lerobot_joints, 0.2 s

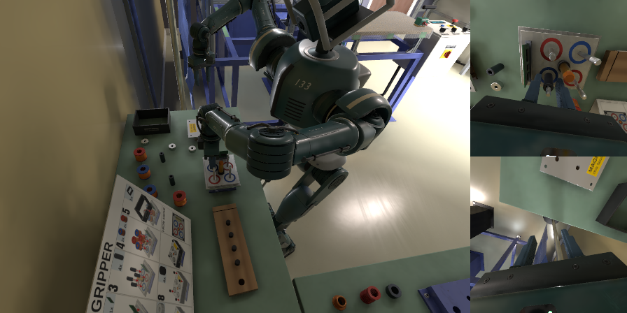R joints 37 118 -46 131 -76 72 -88, 258 -431 156, 0 0 -100, 95 30 0, 50. L joints 103 11 -111 105 99 -69 68, 369 -11 86, -1 -1 -100, 37 93 -1, 29. Torso joints 360. Base. Camera 554 527 728, -31 -61 -73, -91 41 4
{"right_j1.pos": 37.3, "right_j2.pos": 118.1, "right_j3.pos": -45.5, "right_j4.pos": 130.6, "right_j5.pos": -75.6, "right_j6.pos": 72.4, "right_j7.pos": -87.8, "right_grip.pos": 45, "left_j1.pos": 103.2, "left_j2.pos": 11.4, "left_j3.pos": -111.1, "left_j4.pos": 105.4, "left_j5.pos": 98.8, "left_j6.pos": -68.7, "left_j7.pos": 68.2, "left_grip.pos": 26, "t1.pos": 360.3, "forward.pos": 0.0, "left.pos": 0.0, "turn_left.pos": 0.0}

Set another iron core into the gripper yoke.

{"right_j1.pos": 37.3, "right_j2.pos": 118.1, "right_j3.pos": -45.5, "right_j4.pos": 130.6, "right_j5.pos": -75.6, "right_j6.pos": 72.4, "right_j7.pos": -87.8, "right_grip.pos": 45, "left_j1.pos": 104.9, "left_j2.pos": 12.0, "left_j3.pos": -109.3, "left_j4.pos": 105.6, "left_j5.pos": 100.8, "left_j6.pos": -70.6, "left_j7.pos": 67.6, "left_grip.pos": 26, "t1.pos": 360.4, "forward.pos": 0.0, "left.pos": 0.0, "turn_left.pos": 0.0}
